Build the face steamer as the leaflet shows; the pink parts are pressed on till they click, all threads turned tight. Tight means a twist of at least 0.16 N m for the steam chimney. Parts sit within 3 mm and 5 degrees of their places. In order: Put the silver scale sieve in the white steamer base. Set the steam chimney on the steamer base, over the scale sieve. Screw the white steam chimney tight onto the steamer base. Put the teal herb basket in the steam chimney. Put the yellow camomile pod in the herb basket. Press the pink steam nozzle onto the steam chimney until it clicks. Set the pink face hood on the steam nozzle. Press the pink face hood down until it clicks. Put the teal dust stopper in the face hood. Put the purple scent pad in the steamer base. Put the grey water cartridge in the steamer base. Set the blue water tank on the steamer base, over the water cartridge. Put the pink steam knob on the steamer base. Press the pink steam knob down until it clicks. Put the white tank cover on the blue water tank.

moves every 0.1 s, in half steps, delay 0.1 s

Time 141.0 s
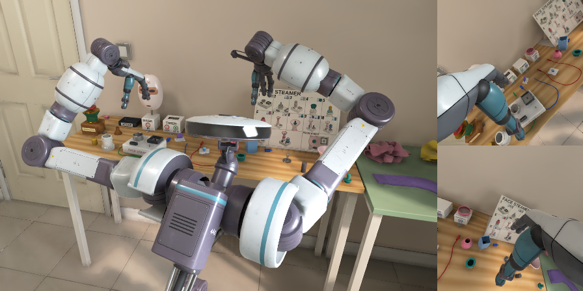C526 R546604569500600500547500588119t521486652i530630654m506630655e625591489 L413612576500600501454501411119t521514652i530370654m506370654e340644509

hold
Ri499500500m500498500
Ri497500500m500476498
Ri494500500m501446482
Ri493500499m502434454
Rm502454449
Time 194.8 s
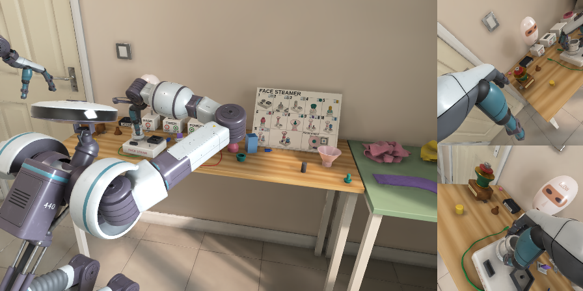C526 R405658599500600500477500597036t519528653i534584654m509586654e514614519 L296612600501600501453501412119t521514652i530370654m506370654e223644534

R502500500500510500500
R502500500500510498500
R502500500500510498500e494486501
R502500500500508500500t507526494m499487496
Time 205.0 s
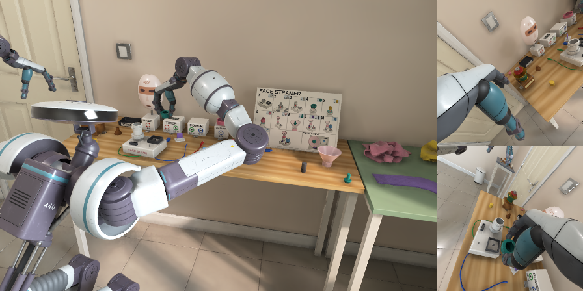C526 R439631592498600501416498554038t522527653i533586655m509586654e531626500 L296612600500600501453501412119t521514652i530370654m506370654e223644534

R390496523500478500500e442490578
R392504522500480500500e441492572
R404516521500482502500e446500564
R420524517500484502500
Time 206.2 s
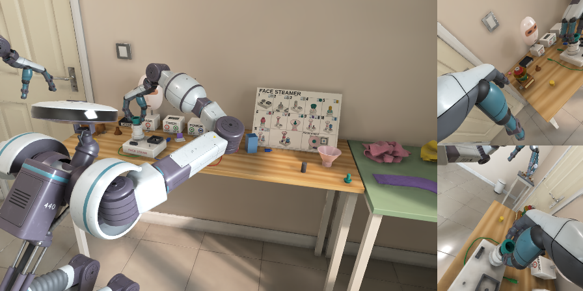C526 R405643599498600500405498531038t522527653i533586655m509586654e511629526 L296612600501600501453501412119t521514652i530370654m506370654e223644534

hold
hold
R500504502500500502500
R502506502
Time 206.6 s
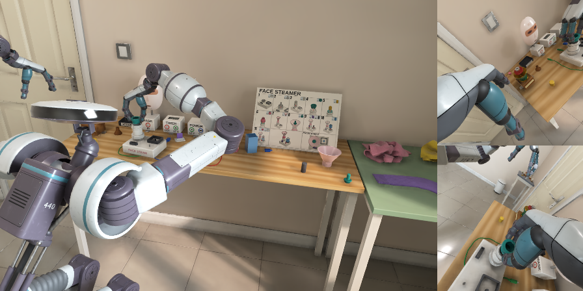C526 R405643599498600500405498531038t522527653i533586655m509586654e511629526 L296612600500600501453501412119t521514652i530370654m506370654e223644534

R502508502500500502500
R502508502
R502510502
R500512502
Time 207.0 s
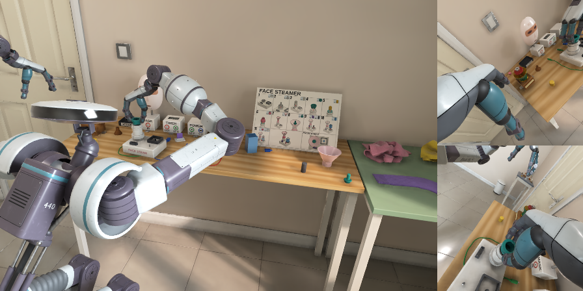C526 R405644599497600500405497531038t522527653i533586655m509586654e512631526 L296612600501600501453501412119t521514652i530370654m506370654e223644534

R500512500
R500512500
R500510500
R500510500
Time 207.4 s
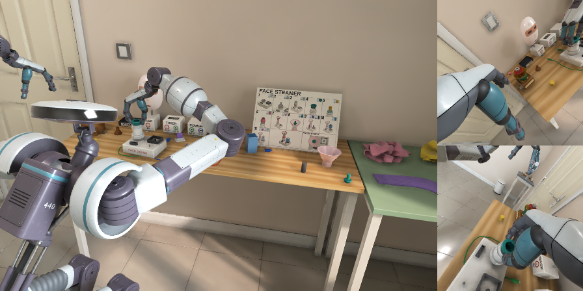C526 R405647600497600500405497531038t522527653i533586655m509586654e512632526 L296612600501600501453501412119t521514652i530370654m506370654e223644534

R500510500
R500510500
hold
hold
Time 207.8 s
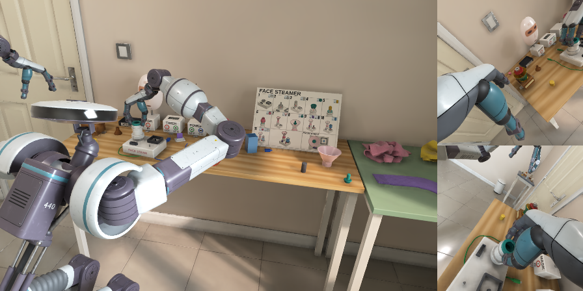C526 R405649600497600500405497531038t522527653i533586655m509586654e513634526 L296612600501600501453501412119t521514652i530370654m506370654e223644534

hold
Rt500509498i500495499m500496499
Rt500503500i500498500m500499500
Rt500499500i500501500m500501500
hold
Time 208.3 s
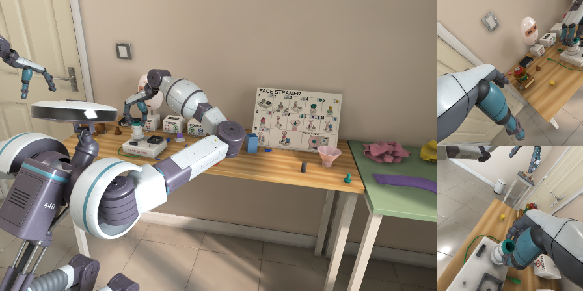C526 R405649599497600500405497531039t522526654i534586655m509586655e513634526 L296612600501600501453501412119t521514652i530370654m506370654e223644534

Ri500501500m500501500
R500500500t500499500i500501500m500501500
R500488500t500497500i500503500m500503500
R500474500t500494500i500508500m500507500
R494456501500504500500t500496500i500506500e494470501
R486450500500508500500t500499500e488458504
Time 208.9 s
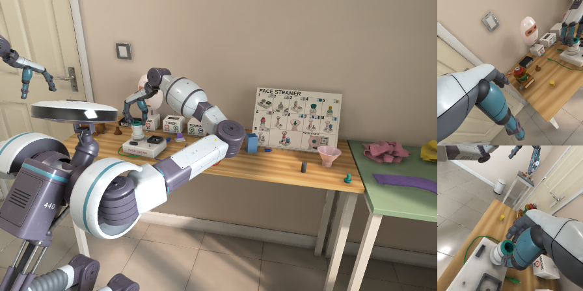C526 R405647600497600500405497531045t522524654i534589655m509589655e512632526 L296612600500600501453501412119t521514652i530370654m506370654e223644534

R470448502500512500500e481454509
R452452502500516500500e472456516
R432466505500520502500e466454519
R420482505500522502500
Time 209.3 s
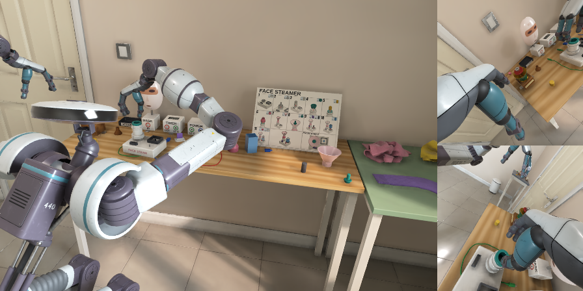C526 R400636600497600500408497539053t522521653i534594655m509594655e509624527 L296612600500600501453501412119t521514652i530370654m506370654e223644534

R408500504502526500500
R400518505502530500500e449456527
R394534506502532500500e447460527
R394548508502534502500e441460528
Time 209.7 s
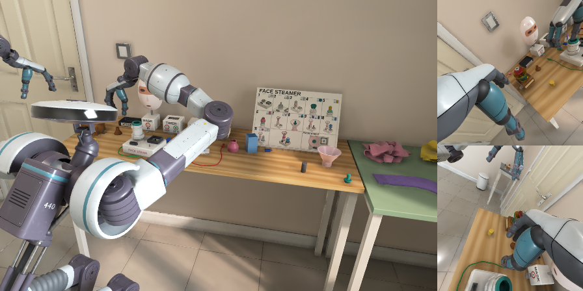C526 R382635601497600501416497554052t522521654i534594655m509594655e500615532 L296612600500600501453501412119t521514652i530370654m506370654e223644534

R398558506502536502500
R404564507502534502500
R416572505502530502500
R428574508502528500500e439488528
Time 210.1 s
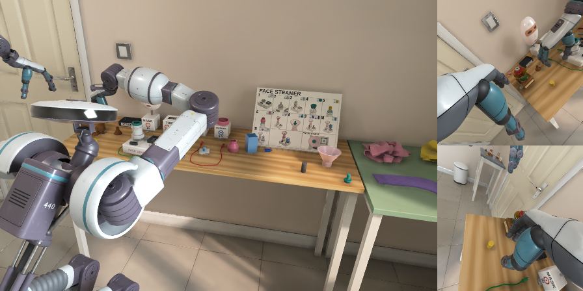C526 R362646602497600502432497573052t522521654i534594655m509594655e487608539 L296612600500600501453501412119t521514652i530370654m506370654e223644534

R448572505502524500500e451494523
R466566503502518500500e466506519
R484554502502510502500e483512512
R494540503502506502500e495512507
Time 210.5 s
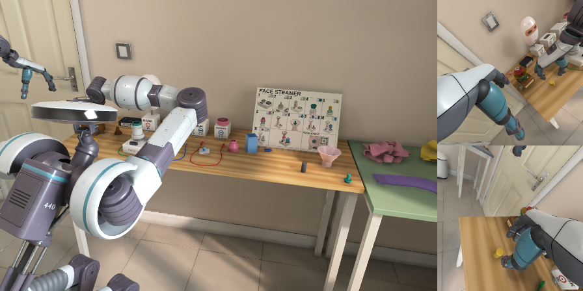C526 R350660604498600503445496583052t522521654i534594655m509594655e477607544 L296612600501600501453501412119t521514652i530370654m506370654e223644534

R500520502
hold
hold
hold
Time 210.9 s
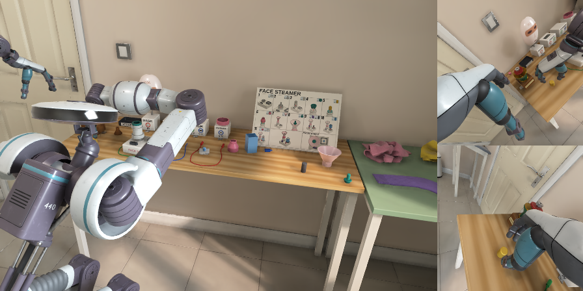C526 R349665604497600504447495585052t522521654i534594655m509594655e476608544 L296612600501600501453501412119t521514652i530370654m506370654e223644534

R500500500
R500504500t500505500i500495500m500496500
R500510500t500507500i500494500m500495500
R500516500m500495500
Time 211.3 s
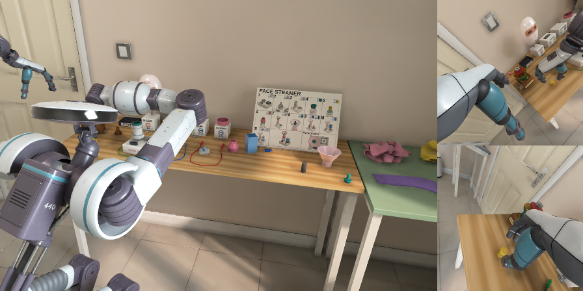C526 R349665604497600504447495585048t522524654i534592655m509592655e476609545 L296612600501600501453501412119t521514652i530370654m506370654e223644534

R500524502t500503499i500498499m500498499
R500530502t500507499i500496499m500497499
R498532502t499500500i500499500m500499500
R498528500
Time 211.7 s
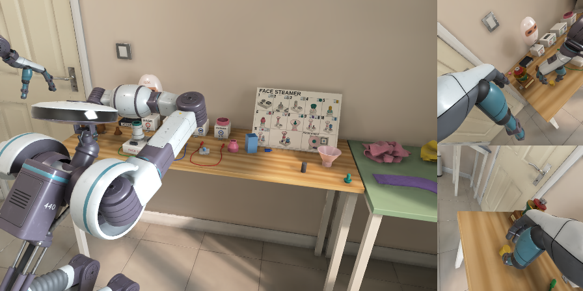C526 R349670604497600504447495585036t522531653i534587654m509588654e476611545 L296612600501600501453501412119t521514652i530370654m506370654e223644534

R498520500
R500512500t500499500
hold
hold
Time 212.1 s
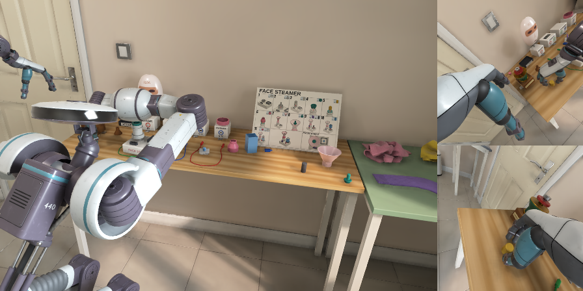C526 R349674604497600504447495585039t521529653i534587655m509588654e476614546 L296612600501600501453501412119t521514652i530370654m506370654e223644534

R500500500
hold
Rt500501500i500498500m500498500
Rt500505500i500495500m500495500
Ri500495500m500495500
Rt500504500i500494500m500495500
Rt500504500i500494500m500495500
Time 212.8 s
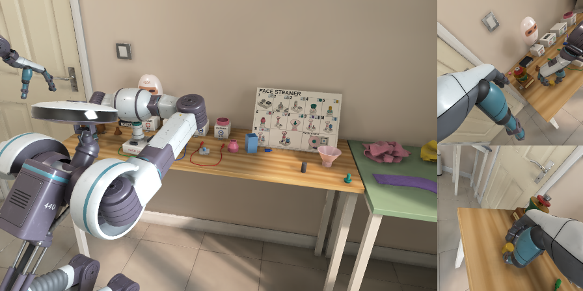C526 R349674604497600504447495585029t521533653i534582655m509583654e476614546 L296612600501600501453501412119t521514652i530370654m506370654e223644534

Ri500494500m500495500
Rt500504500i500494500m500495500
Rt500504500i500494500m500495500
Rt500499500i500499500m500495500
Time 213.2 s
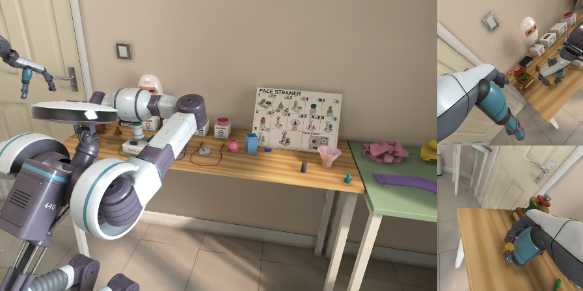C526 R349674604497600504447495585020t521536653i534576655m509577655e476614546 L296612600501600501453501412119t521514652i530370654m506370654e223644534

Rt500501499i499498499m500499499
Rt501507499i499496499m500499499
Rt501511498i499495499m500498499
R500498500
